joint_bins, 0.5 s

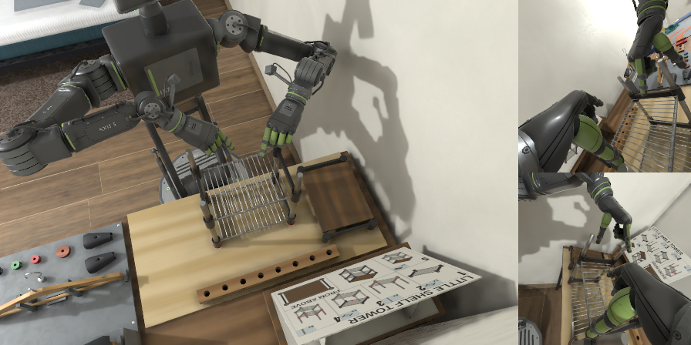R joints 113 41 -93 133 81 -54 59, 344 0 347, -4 17 -98, 70 71 9, 72, tips 15 -12 123, 15 106 124, 6 44 75, -10 40 66, -22 39 60. L joints 51 55 -27 121 91 -63 -5, 446 136 370, 22 -38 -90, -48 76 -44, 70, tips 15 12 123, 16 -102 125, 6 -43 74, -10 -40 66, -21 -39 60. Torso joints 460. Base. Camera 902 -144 1208, -42 22 -88, 48 88 -1

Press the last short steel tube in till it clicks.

128 128 128 128 128 128 128 191 128 128 128 128 128 128 128 128 128 128 128 128 128 128 128 128 128 128 128 128 128 128 186 128 128 128 128 128 128 128 128 128 128 128 128 128 128 128 128 129 127 132
